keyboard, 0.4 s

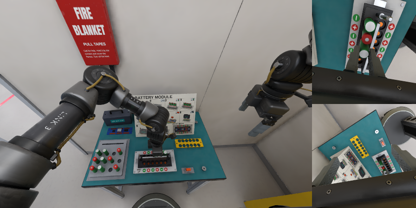R 344 333 253, -1 100 0, -25 0 -97, 110. L 4 625 251, 0 100 0, 5 0 -100, 20. Base. Head -2 45. Camera 708, 0 70 71, 100 0 0

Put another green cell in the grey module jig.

L> a1 f2 s1 x10
